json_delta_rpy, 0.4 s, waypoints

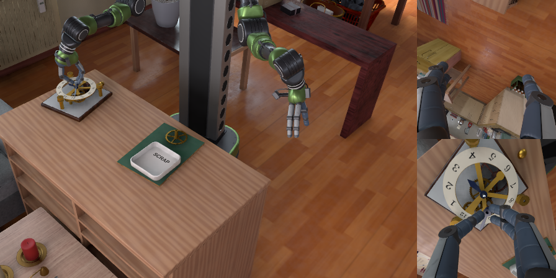R 555 -270 922, -10 9 -99, -75 65 14, 8, tips 0 -12 145, 12 13 147, -12 13 147. L 531 686 1057, 33 34 -88, -94 6 -33, 126, tips 0 75 145, 12 -74 147, -12 -74 147. Base. Camera 1766 919 2073, -68 -31 -67, -46 89 4

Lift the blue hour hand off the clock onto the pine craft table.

{"right": {"position": {"x": -18.0, "y": -19.0, "z": -7.1}, "rotation": {"roll": 0.7, "pitch": 1.4, "yaw": -0.1}, "grip": 0.12, "thumb": {"thumb_x": 0.0, "thumb_y": -4.9, "thumb_z": 0.6}, "index": {"index_x": 0.0, "index_y": 2.9, "index_z": 0.0}, "middle": {"middle_x": 0.0, "middle_y": 2.3, "middle_z": 0.0}}, "left": {"position": {"x": 0.1, "y": -0.1, "z": 0.0}, "rotation": {"roll": -0.1, "pitch": 0.0, "yaw": 0.0}}}
